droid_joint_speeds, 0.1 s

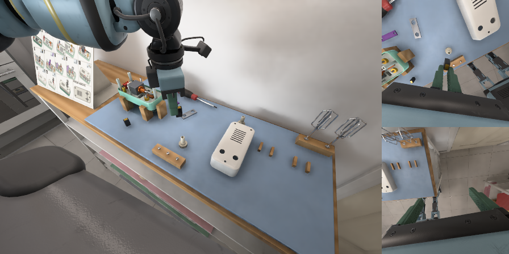R joints 153 62 -91 103 -64 115 -133, 417 -350 297, 0 0 -100, 0 -100 0, 110. L joints 148 46 -105 115 -68 88 15, 435 201 171, 0 -1 -100, -78 -62 0, 11. Torso joints 404. Base. Head 25 48. Camera 186 33 427, 61 28 -74, 42 -91 0

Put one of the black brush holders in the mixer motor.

[0.03, -0.02, 0.02, -0.03, 0.01, 0.03, 0.00, 0.00, 0.16, 0.41, -0.18, -0.48, -0.05, 0.32, 0.19, 0.92, -0.013, 0.000, 0.000, 0.00, 0.00, 0.00]
